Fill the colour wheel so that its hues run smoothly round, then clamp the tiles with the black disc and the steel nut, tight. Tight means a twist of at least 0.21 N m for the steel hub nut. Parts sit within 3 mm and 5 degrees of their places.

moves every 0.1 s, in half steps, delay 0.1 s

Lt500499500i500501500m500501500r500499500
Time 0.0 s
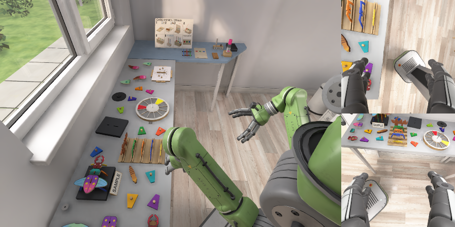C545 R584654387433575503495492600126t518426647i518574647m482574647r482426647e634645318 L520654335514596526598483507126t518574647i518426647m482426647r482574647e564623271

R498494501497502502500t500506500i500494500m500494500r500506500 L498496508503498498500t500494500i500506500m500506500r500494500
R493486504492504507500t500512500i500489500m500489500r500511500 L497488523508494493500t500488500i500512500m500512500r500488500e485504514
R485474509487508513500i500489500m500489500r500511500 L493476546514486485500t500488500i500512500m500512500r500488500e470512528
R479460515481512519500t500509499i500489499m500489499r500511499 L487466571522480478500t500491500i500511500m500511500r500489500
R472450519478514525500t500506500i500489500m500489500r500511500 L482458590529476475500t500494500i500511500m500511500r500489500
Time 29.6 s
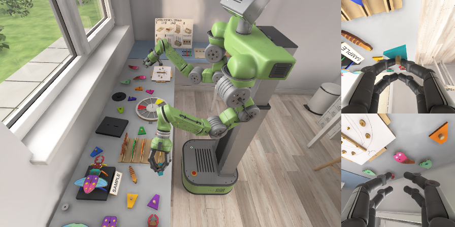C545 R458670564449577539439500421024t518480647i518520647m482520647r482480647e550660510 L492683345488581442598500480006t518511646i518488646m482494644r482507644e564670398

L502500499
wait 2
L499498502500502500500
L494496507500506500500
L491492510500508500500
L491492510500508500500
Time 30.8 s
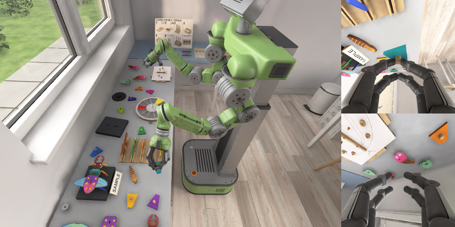C545 R458670564449577539439500421024t518480646i518520647m482520647r482480647e550660510 L489681349483581444596500471006t518511646i518488646m482494644r482507644e564670399

L487498515500512500500
L489498516500512500500
L489498516500512500500
L489500518502512501500
Re500498500 L487498517502512501500e494510500
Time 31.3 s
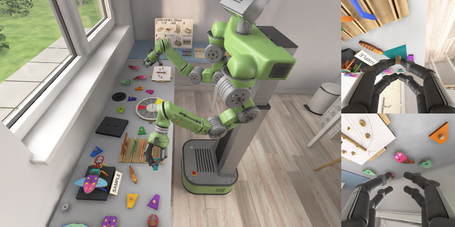C545 R458670564449577539439500421024t518480646i518520647m482520647r482480647e550660510 L485681353477581446592500461006t518511646i518488646m482494644r482507644e564671399

L487498515500512500500
L489498516500512500500
L489498516500512500500
L491500518500512500500
L491500518500512500500
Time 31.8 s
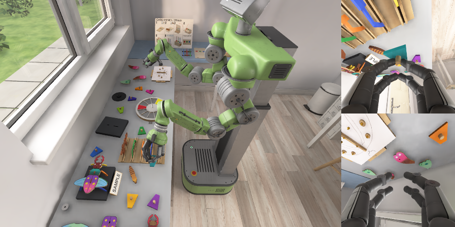C545 R458670564449577539439500421024t518480647i518520647m482520647r482480647e550660510 L481681357471581449587500451006t518511646i518488646m482494644r482507644e563672399

L489500518500512500500
L489498518501512502500
L489498516501512502500
L502498501500500500500
hold
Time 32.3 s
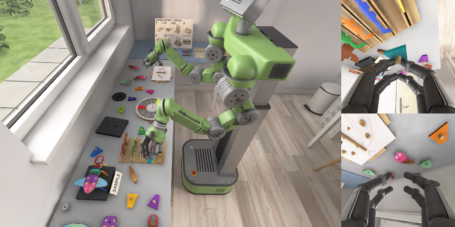C545 R458670564449577539439500421024t518480647i518520647m482520647r482480647e550660510 L478681362465581452581501442006t518511646i518488646m482494644r482507644e564673399

L505500495
hold
hold
L499498498
L487494496500504500500
L471488498500510500500
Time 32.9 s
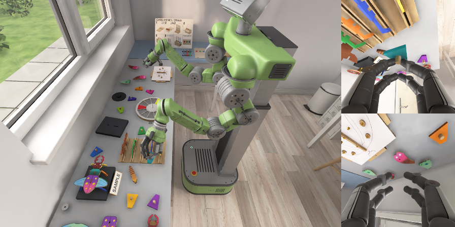C545 R458670564449577539439500421024t518480646i518520647m482520647r482480647e550660510 L479681361467581451583500444006t518511646i518488646m482494644r482507644e563673399

L451482513500520500500
L435480531499530502500
L429480561499540502500i499509497m500504499r500496499
L432484587502546501500t500494498i499511496m500506498r500494498
L441486604502550501500t500493498i499512495m500508497r500492497
